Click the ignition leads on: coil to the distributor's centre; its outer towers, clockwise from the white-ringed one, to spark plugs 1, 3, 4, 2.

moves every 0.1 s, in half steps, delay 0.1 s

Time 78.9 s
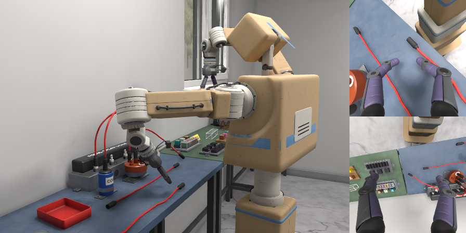C509 R543533624500600500437500422126t500426646i500574647e600465619 L492605536543578545544526414037t500527646i500473646e473526455

L525510495510472471500
L525510495510472469500
L525510495510472471500
L523510495510472473500
L523510497510470471500
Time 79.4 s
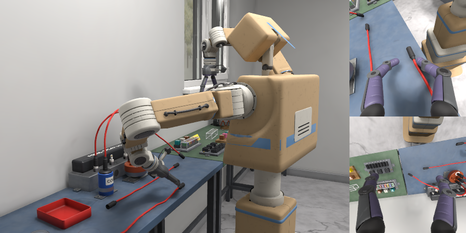C509 R543533624500600500437500422126t500426646i500574647e600465619 L499608535548560564571516431037t500527646i500473646e478533445

L521508497510472471500
L516508498510472473500
L512506500509472475500
L508502499506482485500
hold
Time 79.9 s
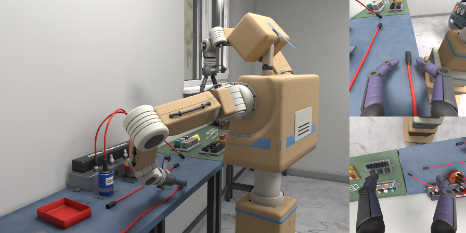C509 R543533624500600500437500422126t500426646i500574647e600465619 L502610535543543580588501453038t500527646i500473646e483538440

L504498501
L504498501500500500500
hold
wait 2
L509512511502500498500t500495500i500505500e487510520
L514524520504500497500
